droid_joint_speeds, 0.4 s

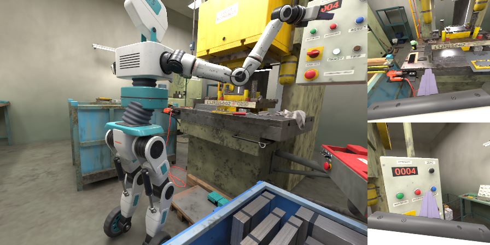R joints 53 62 37 82 -154 62 1, 392 -841 1292, 71 -70 11, -66 -70 -25, 0. L joints 103 64 -84 123 57 -64 -123, 580 227 1049, 85 -15 -50, -18 -98 0, 0. Torso joints 374. Base. Camera -614 -727 890, 82 54 -16, 56 -83 4

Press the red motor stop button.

[0.30, 0.06, -0.54, -0.43, -0.03, -0.37, 0.15, 1.00, 0.00, 0.00, 0.00, 0.00, 0.00, 0.00, 0.00, 1.00, 0.001, 0.000, 0.000, 0.000]
